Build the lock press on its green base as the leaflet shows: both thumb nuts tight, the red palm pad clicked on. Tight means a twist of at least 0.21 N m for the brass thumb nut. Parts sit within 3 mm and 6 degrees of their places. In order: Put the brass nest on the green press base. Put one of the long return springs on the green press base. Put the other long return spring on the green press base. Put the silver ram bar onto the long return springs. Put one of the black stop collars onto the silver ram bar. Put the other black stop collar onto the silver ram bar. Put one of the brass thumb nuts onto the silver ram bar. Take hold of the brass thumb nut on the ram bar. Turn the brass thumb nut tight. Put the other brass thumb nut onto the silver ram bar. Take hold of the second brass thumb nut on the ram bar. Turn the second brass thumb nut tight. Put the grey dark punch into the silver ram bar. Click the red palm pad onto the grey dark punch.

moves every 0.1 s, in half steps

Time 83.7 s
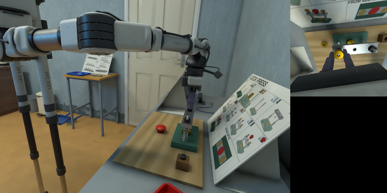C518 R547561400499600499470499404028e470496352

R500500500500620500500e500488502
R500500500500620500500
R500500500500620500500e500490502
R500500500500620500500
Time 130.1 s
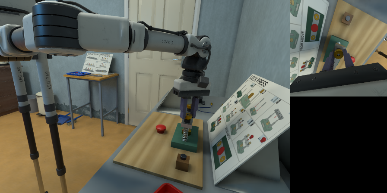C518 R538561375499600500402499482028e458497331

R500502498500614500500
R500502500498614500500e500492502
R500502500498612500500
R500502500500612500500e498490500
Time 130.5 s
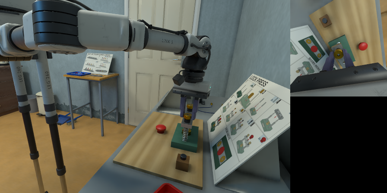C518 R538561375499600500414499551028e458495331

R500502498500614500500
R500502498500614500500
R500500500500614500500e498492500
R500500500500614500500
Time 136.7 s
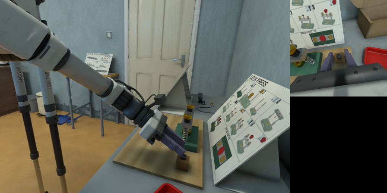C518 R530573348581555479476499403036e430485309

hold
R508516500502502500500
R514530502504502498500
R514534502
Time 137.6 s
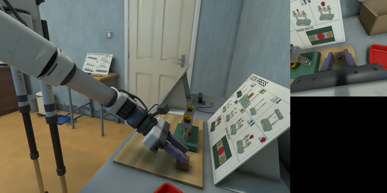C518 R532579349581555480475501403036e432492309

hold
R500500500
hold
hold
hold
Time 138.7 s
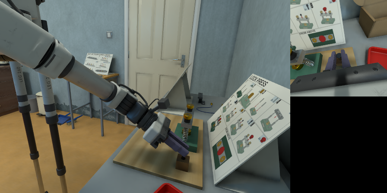C518 R532574349581555480475501403016e432489309

R498442510500498500500
R491438536500494500500e488458504
R484436566500488500500e490468504
R481438591500484500500e500482506
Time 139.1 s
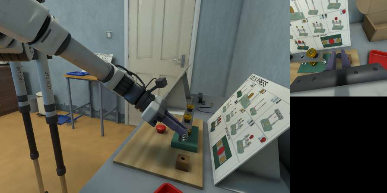C518 R530561358582555484481501402016e429480310

R489442606500482500500e512494508
R504448616500480500500e533496521
R522458615500480500500e551490536
R549474596500482500500e559494544
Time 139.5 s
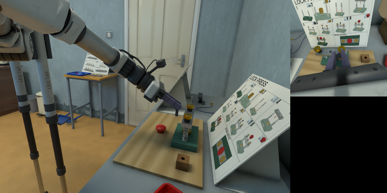C518 R531551378583555494493501400016e436478314

R568492570500486500500e557506542
R565504540502490500500e543512531
R548508515502492498500
R526504503500496498500
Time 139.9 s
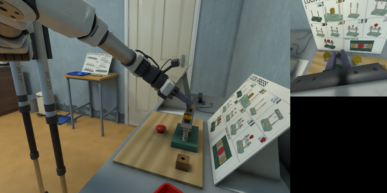C518 R543551389583555501501501400016e445480321

R508502498
hold
hold
R500508498
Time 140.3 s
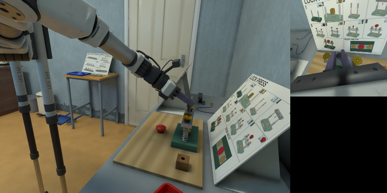C518 R544551388584555502501501400016e445481321

R502514498
R502516498
R502514498
R500514498
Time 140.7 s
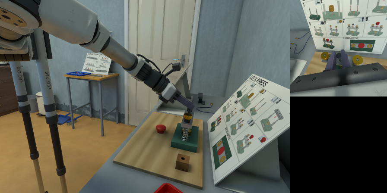C518 R545555388584555501501501400016e446483321

R500514500500500502500
R500514500
R500516500
R500518500
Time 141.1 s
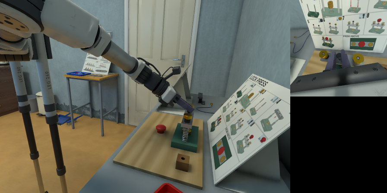C518 R544558388583556502501501400016e447485321

R500518500
R500520500
R500518498
R500512498
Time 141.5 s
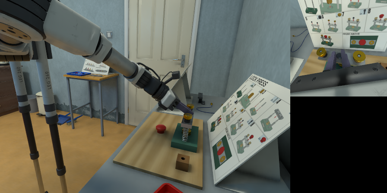C518 R544562388583556502501501400016e447488321

hold
hold
R500502498500500500514
hold
hold
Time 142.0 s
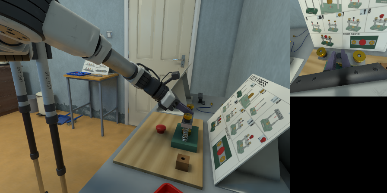C518 R544562388583555502502501400016e447489320

hold
hold
hold
R496494502
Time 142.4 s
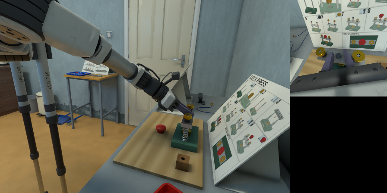C518 R544562388583555502501501400030e447489320

R486482502
R468482507
R445498516500498502500
R429522528500494504532
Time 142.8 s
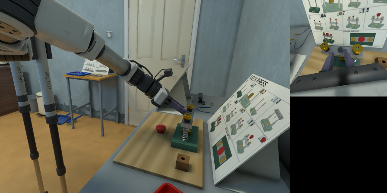C518 R536560390583556503502501400030e445487319

R421544536500492504500
R425554538500492504500
R433556534500492502500
R449548526500494502500
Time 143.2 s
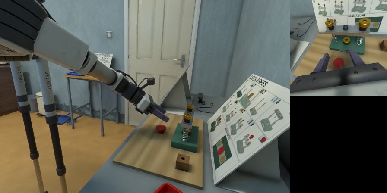C518 R522569397582557507508501400062e444494317

R465538517500496502500
R480524509
hold
hold
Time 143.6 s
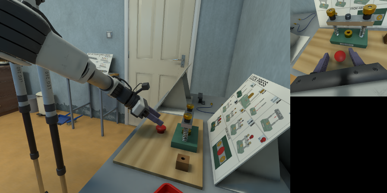C518 R517575399581558508509501400062e445499317

hold
hold
R506514500
R512530502
R512538504
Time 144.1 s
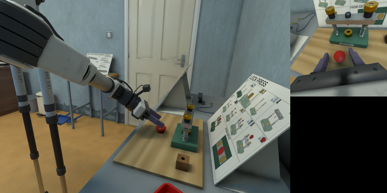C518 R518577400581558508509501400062e446501318

R512536502
R508528500
R506520500e508510508
R504510502500498498500
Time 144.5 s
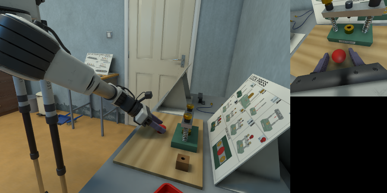C518 R520583400581558508509501400062e447505319

hold
R500500498500500500500
R500500498500500500471
R500500500
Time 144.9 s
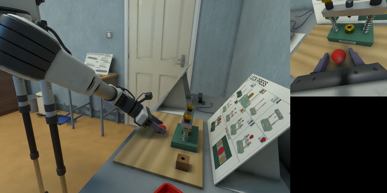C518 R520584400581558509510501401062e447506319

hold
hold
hold
hold
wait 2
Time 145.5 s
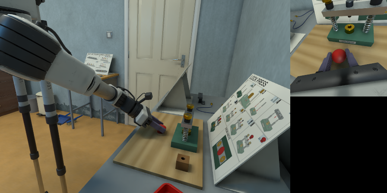C518 R520584400581558509510501401042e447506319

R500480498500502500500
R504456496500506500500
R514426490500516500500
R528408485500526500500
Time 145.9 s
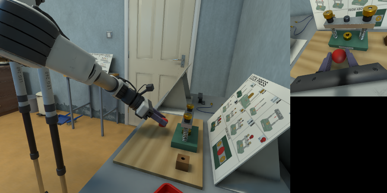C518 R522573398582558503502501400042e448500319

R547398475500536500500
R561400466500540500500
R573420462500538500500
R579446462500532500500
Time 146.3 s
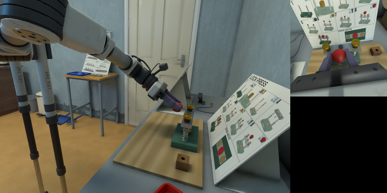C518 R536555391579558481476501403042e451489325

R567476470500522500500
R549494480500514500500e517498521
R524502491
hold
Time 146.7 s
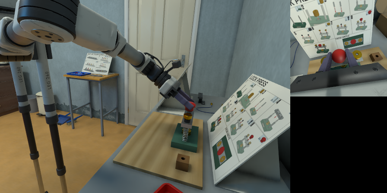C518 R545554388577558474467501406042e455489329

hold
hold
R500508498
R500516496
R502518498
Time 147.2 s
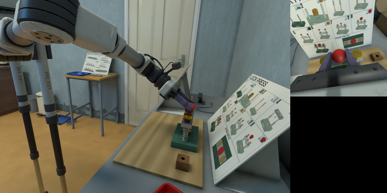C518 R545555387577558474467501406042e455490329

R502516500500502500500
R500514500
R500512498
R500512498
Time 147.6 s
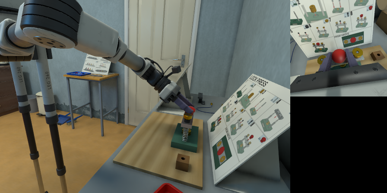C518 R545558387577558473466501406042e456492329

R500514500
R500514500
R500516500
R500522500
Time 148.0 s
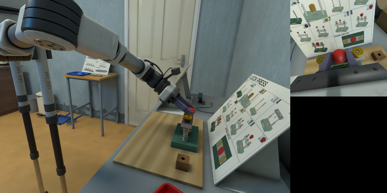C518 R545559387577557473466501406042e456493329

R500526500
R500526500
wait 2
R500516498
R500506500502500504510
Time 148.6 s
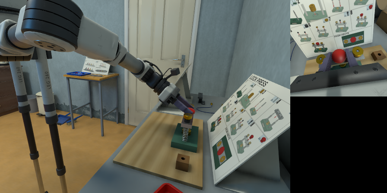C518 R545560387578557473466501406042e456494329

R500504500500500504509
hold
hold
R500496500
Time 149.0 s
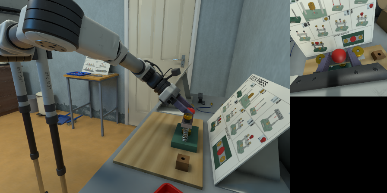C518 R545560387577558473466500406052e457493329

R496484502
R488468502
R482454501
R478444501e484458492
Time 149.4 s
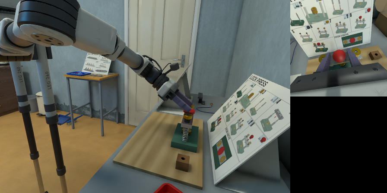C518 R543554387577558473466500406051e455490328

R472430503e478448489
R464418501e470444485
R462416499e468446487
R466422499e471468481
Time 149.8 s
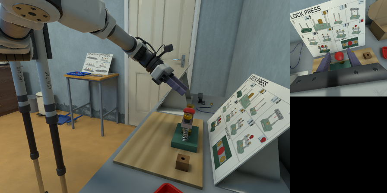C518 R536538387577558473467501406051e449479326

R474440501e481500479
R482460499
R492480498
R498492500500500500500
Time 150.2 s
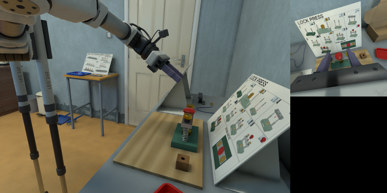C518 R532528387577558473466500406051e446478323

hold
hold
hold
hold
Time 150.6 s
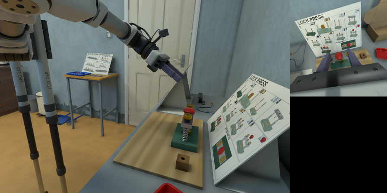C518 R532528387577558473467501406051e446478323

hold
hold
hold
hold
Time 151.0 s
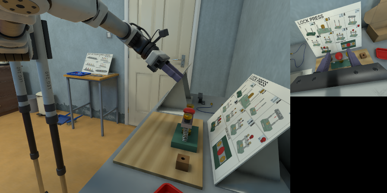C518 R532528387577558473467501406051e446478323

done
